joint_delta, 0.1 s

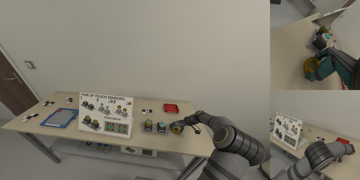R joints 43 41 22 89 25 61 -115, 483 -92 15, 0 0 -100, 24 97 0, 47, tips 13 10 105, 18 69 105, 3 69 105. Torso joints 518. Base. Camera 28 170 660, 83 11 -55, 13 -99 0

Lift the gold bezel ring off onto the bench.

R500501500500500499500485t500510499i500493500m500497500 B500500500
